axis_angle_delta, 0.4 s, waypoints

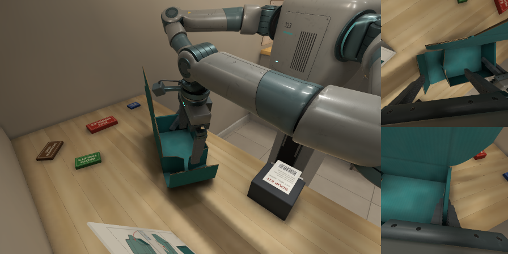R 559 -136 905, 57 -2 -82, -4 -100 0, 9. L 575 134 1033, 0 -22 -98, -4 -98 22, 128. Base. Camera 727 563 1405, -28 -77 -57, -94 33 2

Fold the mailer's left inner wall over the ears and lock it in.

right position: 0.0 0.0 -0.1; rotation: -0.06 -1.00 -0.06 0.3; gripper: 0.8
left position: -0.1 1.1 -7.5; rotation: 0.92 0.38 0.05 0.4
base: 0.0 0.0 0.0
